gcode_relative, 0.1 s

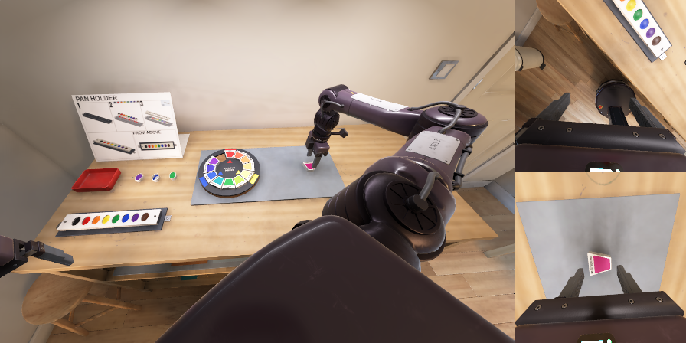R 322 -602 70, 0 0 -100, -79 61 0, 61. L 454 235 227, 0 0 -100, 0 -100 0, 110. Base. Head -44 50. Camera 109 -56 626, 46 -44 -77, -69 -72 0

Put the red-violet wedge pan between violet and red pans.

T1 G91 G1 X-0.5 Y0.1 Z-4.2
T2 G91 G1 X0.4 Y0.0 Z-0.2
